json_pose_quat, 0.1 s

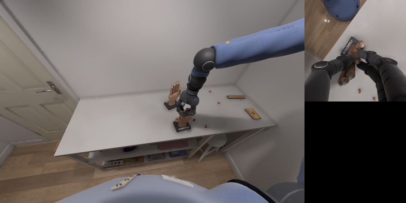R 537 -195 1058, -2 1 -100, 70 71 0, 7, tips 0 -16 177, 15 14 179, -15 14 178. Base. Camera 135 -3 1608, 67 3 -75, 4 -100 0
{"arm": {"position": [0.537, -0.195, 1.058], "rotation": [0.011, -0.379, -0.925, -0.003], "gripper": 0.007, "thumb": [0.000, -0.016, 0.177], "index": [0.015, 0.014, 0.179], "middle": [-0.015, 0.014, 0.178]}, "base": [0.000, 0.000, 0.000]}

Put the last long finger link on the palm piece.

{"arm": {"position": [0.537, -0.196, 1.054], "gripper": 0.000, "thumb": [0.000, -0.012, 0.175], "index": [0.015, 0.010, 0.178], "middle": [-0.015, 0.011, 0.177]}}
